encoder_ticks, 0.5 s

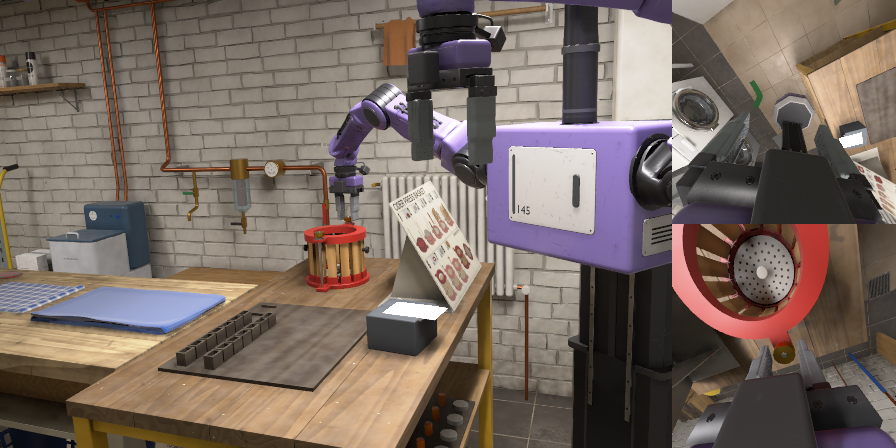R joints 148 53 -88 65 56 -78 -109, 91 -804 170, 0 1 -100, 45 -89 0, 38. L joints 149 22 39 70 4 -117 65, 536 210 436, 0 0 -100, 0 -100 0, 94. Torso joints 828. Base. Camera 1006 772 494, -48 -86 -19, -87 49 -6
3734,2647,1044,2786,2681,1157,813,38,3747,2297,2497,2844,2098,712,2786,94,828,0,0,2048

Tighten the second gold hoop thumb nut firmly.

3785,2646,1052,2790,2612,1180,362,38,3747,2298,2497,2845,2096,714,2785,94,828,0,0,2048
